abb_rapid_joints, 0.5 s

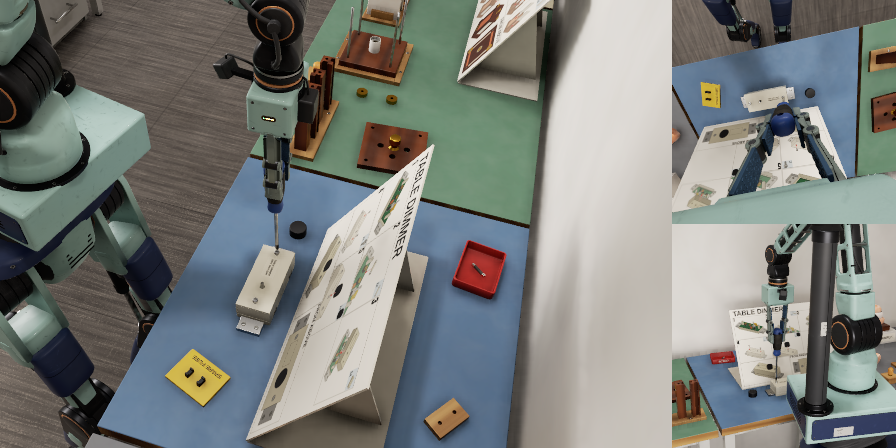R joints -18 7 4 124 0 49 -173, 369 138 1074, -1 0 -100, -27 96 0, 31. Torso joints 430. Base. Camera 710 -442 1750, -25 61 -76, 89 46 7
MoveAbsJ [-18.5,7.4,3.7,123.6,-0.3,49.2,-173.3], vmax, fine, tool0;
g_MoveTo 30.9;
Set_torso [430.0];
Set_base [0.0,0.0,0.0];

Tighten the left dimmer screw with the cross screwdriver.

MoveAbsJ [-19.8,8.5,2.4,123.8,-0.5,48.2,-158.3], vmax, fine, tool0;
g_MoveTo 0.0;
Set_base [-0.1,-0.1,0.0];
